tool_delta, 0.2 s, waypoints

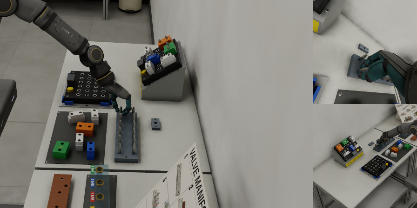R -55 839 1223, 0 100 0, 93 0 -38, 11, tips 13 27 104, 18 50 104, 3 52 105. Base. Camera 880, 4 55 84, 100 -8 0

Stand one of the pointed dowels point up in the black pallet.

R500500500500500500496t500502501i500500502m500495500 B500500500
